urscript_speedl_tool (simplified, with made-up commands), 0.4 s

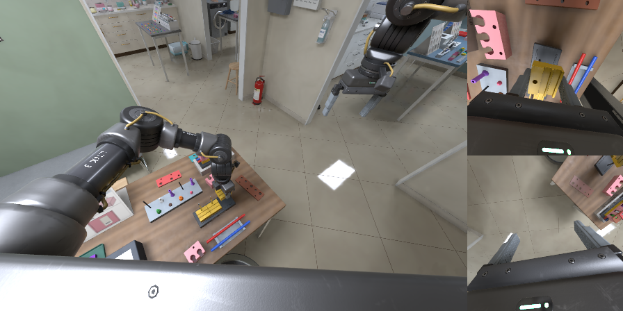R 358 304 420, 0 100 0, -100 0 4, 110. L -45 678 325, -1 100 0, 58 0 -82, 53. Base. Camera 1619, 0 78 62, 100 0 0

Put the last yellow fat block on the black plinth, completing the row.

right: speedl(in_tool([0.000, 0.000, 0.000, 0.00, 0.00, 0.00]), a=5)
right: rq_move(0)
left: speedl(in_tool([-0.001, 0.000, 0.037, 0.00, 0.00, 0.00]), a=5)
left: rq_move(154)
set_base([0.000, 0.000, 0.000])
